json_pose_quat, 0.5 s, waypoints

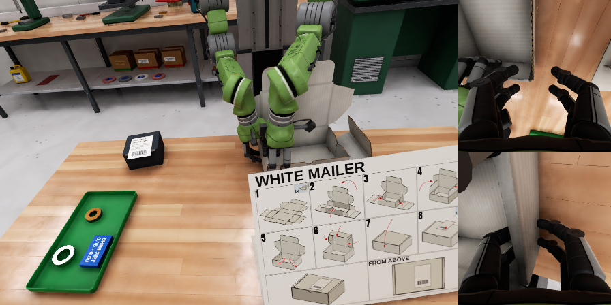R 455 -67 25, -2 25 -97, 8 -97 -25, 7, tips 18 -12 144, 18 11 144, -18 11 144, -18 -11 143. L 575 -41 102, -10 -10 -99, 99 7 -10, 52, tips 18 34 147, 18 -34 147, -18 -35 147, -18 34 147. Base. Camera 1128 -104 601, -77 -8 -63, -2 99 -10
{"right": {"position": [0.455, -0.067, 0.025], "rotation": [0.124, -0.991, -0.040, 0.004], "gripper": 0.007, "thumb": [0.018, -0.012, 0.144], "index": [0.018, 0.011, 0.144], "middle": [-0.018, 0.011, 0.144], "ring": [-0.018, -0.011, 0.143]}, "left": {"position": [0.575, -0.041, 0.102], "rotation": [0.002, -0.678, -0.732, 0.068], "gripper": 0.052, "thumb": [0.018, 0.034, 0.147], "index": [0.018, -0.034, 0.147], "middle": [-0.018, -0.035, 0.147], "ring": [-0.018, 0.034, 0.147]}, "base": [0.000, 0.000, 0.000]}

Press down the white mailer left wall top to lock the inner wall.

{"right": {"position": [0.454, -0.067, 0.023], "rotation": [0.125, -0.991, -0.040, 0.004], "gripper": 0.000, "thumb": [0.019, -0.003, 0.140], "index": [0.018, -0.002, 0.138], "middle": [-0.018, -0.002, 0.139], "ring": [-0.018, 0.005, 0.135]}, "left": {"position": [0.573, -0.032, 0.081], "rotation": [0.002, -0.671, -0.738, 0.068], "gripper": 0.053}}
